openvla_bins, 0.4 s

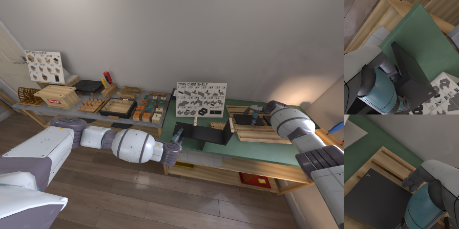R 653 32 974, 1 71 71, 6 -71 70, 117, tips 22 -10 153, 30 127 154, 6 127 154. L 60 122 775, 42 -64 64, 0 -71 -71, 10, tips 20 -36 155, 29 -66 154, 6 -67 154. Base. Camera 755, 0 -71 -71

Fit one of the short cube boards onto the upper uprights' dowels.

128 133 133 128 128 128 251 128 128 128 128 128 128 128 128 128 128 128 128 128 128 128 0 128 128 128 128 128 128 128 128 128 128 128 128
